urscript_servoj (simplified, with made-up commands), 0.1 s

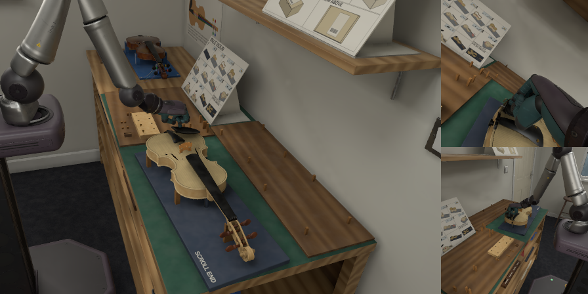R joints 13 31 -5 126 140 39 -155, 532 -50 129, 34 11 -94, 94 7 34, 0, tips 21 44 80, 17 47 124, 6 44 74, -10 40 66, -23 38 60. Torso joints 708. Base. Camera 150 -1195 775, 37 77 -52, 92 -39 8
servoj([0.2275, 0.5373, -0.0947, 2.2076, 2.4506, 0.6885, -2.6978])
rq_move(255)
set_thumb([0.021, 0.044, 0.080])
set_index([0.017, 0.047, 0.124])
set_middle([0.006, 0.044, 0.074])
set_ring([-0.010, 0.040, 0.066])
set_little([-0.023, 0.038, 0.060])
set_torso([0.708])
set_base([0.000, 0.000, 0.0000])

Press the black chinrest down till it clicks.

servoj([0.2245, 0.5636, -0.0956, 2.2010, 2.4586, 0.6888, -2.7055])
set_thumb([0.022, 0.045, 0.081])
set_index([0.016, 0.053, 0.126])
set_middle([0.006, 0.043, 0.074])
set_ring([-0.010, 0.040, 0.067])
set_torso([0.707])
set_base([0.000, 0.000, -0.0001])
